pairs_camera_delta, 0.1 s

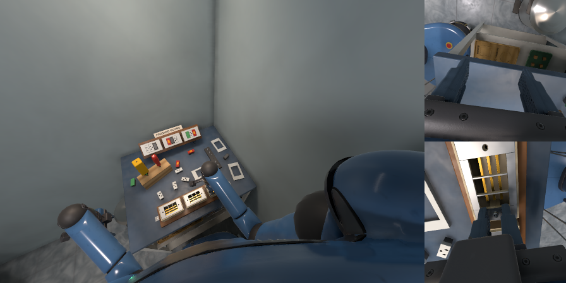R -13 264 796, 0 63 78, 48 68 -55, 20. L -472 393 656, 0 63 78, -44 -70 56, 72. Base. Camera 851, 0 -63 -78

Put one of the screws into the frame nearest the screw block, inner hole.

R: position x=+0 y=-1 z=-1 | L: position x=+0 y=+0 z=+0 rotation rx=+0.1 ry=+0.0 rz=+0.0
